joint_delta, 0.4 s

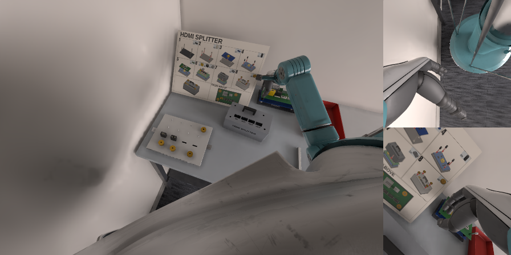R joints 3 35 21 102 16 -79 30, 415 -545 983, 1 0 -100, 73 -68 1, 24, tips 15 27 124, 21 66 125, 4 66 125. L joints -34 12 -9 80 10 -49 7, -22 257 644, -71 0 -70, -70 3 71, 96, tips 15 12 123, 21 -106 124, 4 -106 125. Torso joints 436. Base. Head -26 57. Camera 94 -30 1479, 49 -23 -84, -43 -90 0

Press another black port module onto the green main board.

R511417390629379392594501t500500500i500501500m499501500 B500500500 E501500
